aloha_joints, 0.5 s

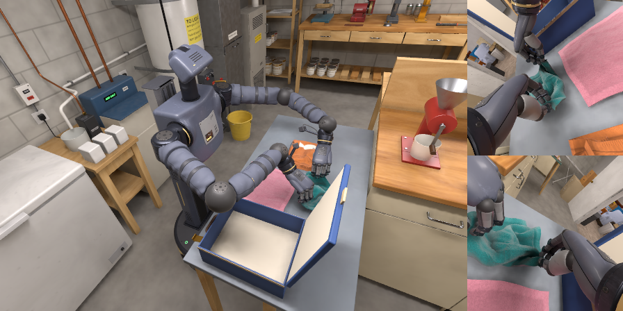R joints 87 27 -95 104 46 -87 95, 573 -76 74, 4 -1 -100, 97 -25 5, 0, tips 16 41 123, 21 55 125, 4 56 125, -12 51 122, -28 54 109. L joints 80 33 -82 76 110 -62 -51, 592 78 69, 2 -5 -100, -8 100 -5, 3, tips 15 -39 123, 21 -57 125, 4 -58 125, -13 -53 122, -28 -55 110. Torso joints 611. Base. Camera 659 -750 854, -38 66 -64, 90 43 -9
[1.390, 0.572, -1.433, 1.324, 1.924, -1.077, -0.887, 0.03, 0.015, -0.039, 0.123, 0.021, -0.057, 0.125, 0.004, -0.058, 0.125, -0.013, -0.053, 0.122, -0.028, -0.055, 0.110, 1.516, 0.478, -1.650, 1.821, 0.805, -1.520, 1.651, 0.00, 0.016, 0.041, 0.123, 0.021, 0.055, 0.125, 0.004, 0.056, 0.125, -0.012, 0.051, 0.122, -0.028, 0.054, 0.109, 0.611, 0.000, 0.000, 0.000]

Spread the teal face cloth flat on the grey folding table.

[1.500, 0.608, -1.486, 1.429, 1.849, -1.000, -0.638, 0.00, 0.016, -0.047, 0.120, 0.021, -0.053, 0.124, 0.004, -0.055, 0.124, -0.013, -0.053, 0.122, -0.027, -0.055, 0.110, 1.583, 0.530, -1.615, 1.833, 0.857, -1.455, 1.495, 0.00, 0.016, 0.048, 0.120, 0.021, 0.051, 0.123, 0.004, 0.054, 0.124, -0.013, 0.051, 0.122, -0.028, 0.054, 0.109, 0.610, 0.000, 0.000, 0.000]
